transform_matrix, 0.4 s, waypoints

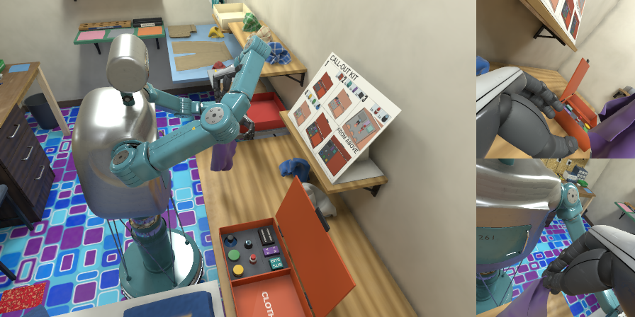R 386 -20 460, -20 -17 -96, -64 77 0, 0, tips 16 47 124, 22 54 127, 4 45 123. L 488 105 195, -63 -77 -9, -78 63 -1, 39, tips 15 -20 124, 21 -74 126, 4 -74 126. Base. Camera 234 -949 1012, 17 73 -66, 97 -23 0
right matrix: -0.741 -0.641 -0.203 0.386 -0.618 0.768 -0.167 -0.020 0.262 0.002 -0.965 0.460; gripper: 0.000; thumb: 0.016 0.047 0.124; index: 0.022 0.054 0.127; middle: 0.004 0.045 0.123
left matrix: -0.064 -0.776 -0.628 0.488 -0.070 0.631 -0.773 0.105 0.995 -0.005 -0.095 0.195; gripper: 0.039; thumb: 0.015 -0.020 0.124; index: 0.021 -0.074 0.126; middle: 0.004 -0.074 0.126
base: 0.000 0.000 0.000

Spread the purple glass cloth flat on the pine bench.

right matrix: -0.740 -0.641 -0.202 0.386 -0.619 0.767 -0.167 -0.020 0.262 0.002 -0.965 0.460; thumb: 0.018 0.073 0.111; index: 0.019 0.032 0.116; middle: 0.005 0.040 0.121
left thumb: 0.016 -0.019 0.124
